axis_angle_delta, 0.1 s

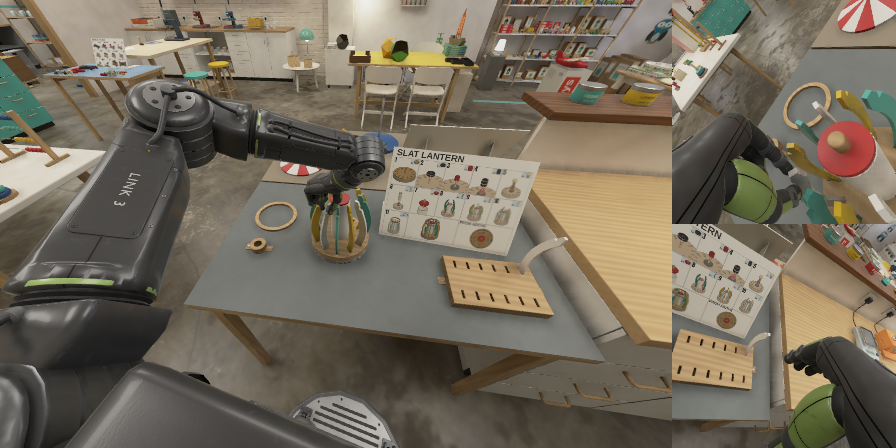R 351 -341 1196, 1 0 -100, 97 -25 1, 96, tips 15 -12 123, 21 106 124, 4 106 125, -13 107 122, -28 104 102. L 524 183 1005, -1 5 -100, -32 -94 -4, 5, tips 15 -31 124, 16 -58 126, 7 -44 64, -10 -43 56, -22 -42 51. Base. Head 17 46. Camera 100 22 1409, 66 21 -72, 30 -96 0

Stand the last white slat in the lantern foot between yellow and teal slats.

right position: 0.0 0.0 0.0; rotation: 0.14 -0.99 0.01 0.1; thumb: 0.0 0.0 0.0
left position: 0.2 -0.9 3.2; rotation: -0.09 -0.02 -1.00 5.0; gripper: 0.6; thumb: 0.0 -0.1 0.0; index: -0.1 -0.3 0.0; middle: 0.0 0.2 0.5; ring: 0.0 0.4 0.5; little: 0.1 0.2 0.6
base: 0.0 0.0 0.0
head: -0.1 0.0
